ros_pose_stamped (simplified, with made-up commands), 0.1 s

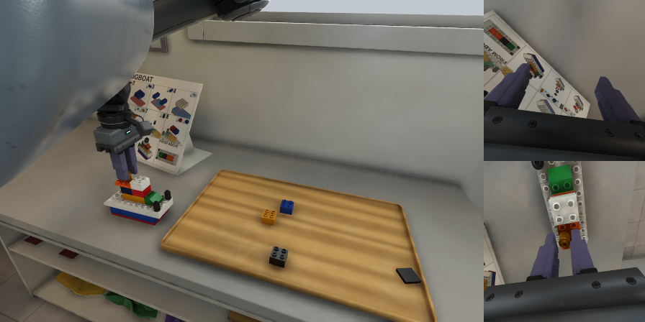R 428 15 113, 0 0 -100, -91 41 0, 21. L 632 113 209, 0 0 -100, 0 100 0, 94. Base. Camera -158 -197 451, 87 -10 -47, -11 -99 2
right_pose: {position: {x: 0.4276, y: 0.0149, z: 0.1127}, orientation: {x: -0.545, y: 0.839, z: 0.000, w: 0.000}}
right_gripper: {position: 0.0213}
left_pose: {position: {x: 0.6315, y: 0.1134, z: 0.2094}, orientation: {x: 0.000, y: 1.000, z: 0.000, w: 0.000}}
left_gripper: {position: 0.0940}
base: {forward: 0.0000, left: 0.0000, turn_left: 0.000}

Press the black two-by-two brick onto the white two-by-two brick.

right_pose: {position: {x: 0.4276, y: 0.0139, z: 0.1227}, orientation: {x: -0.545, y: 0.839, z: 0.000, w: 0.000}}
right_gripper: {position: 0.0293}
left_pose: {position: {x: 0.6315, y: 0.1134, z: 0.2093}, orientation: {x: 0.000, y: 1.000, z: 0.000, w: 0.000}}
base: {forward: -0.0001, left: 0.0000, turn_left: 0.000}
